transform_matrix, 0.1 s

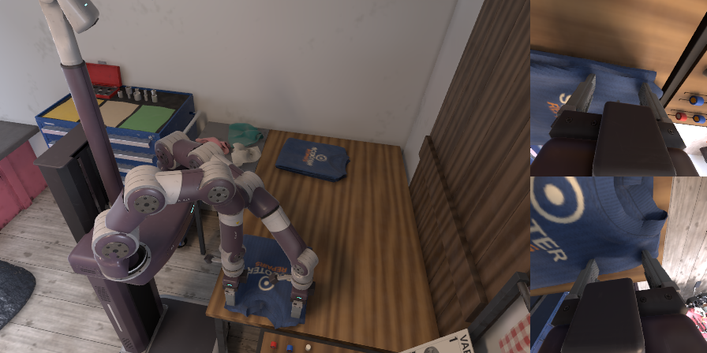R 323 -59 826, 0 0 -100, -1 -100 0, 80. L 540 -57 822, 0 0 -100, -1 -100 0, 80. Base. Camera 511 -677 1865, -12 76 -64, 98 18 3
right matrix: 1.000 -0.008 -0.002 0.323 -0.008 -1.000 -0.001 -0.059 -0.002 0.001 -1.000 0.826; gripper: 0.080
left matrix: 1.000 -0.013 -0.003 0.540 -0.013 -1.000 -0.001 -0.057 -0.003 0.001 -1.000 0.822; gripper: 0.080
base: 0.000 0.000 0.000

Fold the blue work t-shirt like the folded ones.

right matrix: 1.000 -0.008 -0.001 0.323 -0.008 -1.000 0.000 -0.059 -0.001 0.000 -1.000 0.823
left matrix: 1.000 -0.013 -0.004 0.539 -0.013 -1.000 0.000 -0.057 -0.004 0.000 -1.000 0.820
